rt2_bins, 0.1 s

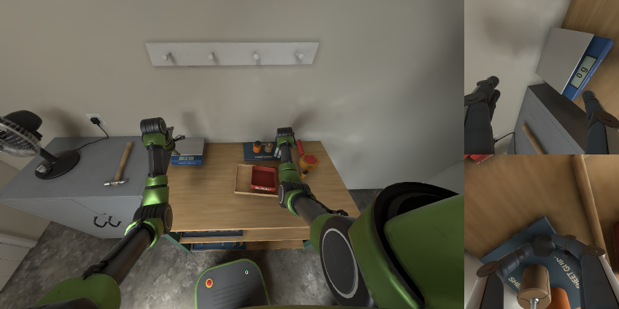R 690 -462 44, 0 0 -100, -77 64 0, 26, tips 0 -21 144, 12 23 147, -12 21 146. L 762 158 217, 74 -6 -67, -67 -10 -74, 126, tips 0 75 145, 12 -74 147, -12 -74 147. Base. Camera 111 -18 818, 63 -14 -77, -22 -98 0

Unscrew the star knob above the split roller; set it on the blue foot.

0 128 128 127 128 128 128 232 128 116 134 128 139 133 128 138 133 128 128 128 128 128 128 0 128 128 128 128 128 128 128 128 128 128 128 128
